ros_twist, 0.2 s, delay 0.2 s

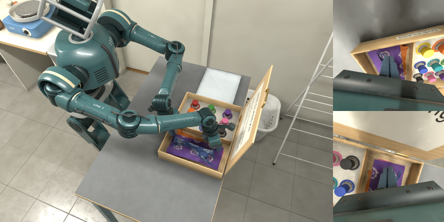R 674 -76 92, 34 0 -94, 46 -87 17, 2. L 454 -78 94, 19 -1 -98, 42 91 7, 2. Base. Camera 722 -656 1091, -27 55 -79, 92 39 -5

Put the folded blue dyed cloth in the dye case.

right_twist: {linear: {x: -0.002, y: 0.050, z: -0.058}, angular: {x: 0.00, y: 0.00, z: 0.00}}
right_gripper: {position: 0.000}
left_twist: {linear: {x: 0.000, y: 0.045, z: -0.054}, angular: {x: 0.00, y: 0.00, z: 0.00}}
left_gripper: {position: 0.002}
cmd_vel: {linear: {x: 0.000, y: 0.000}, angular: {z: 0.00}}
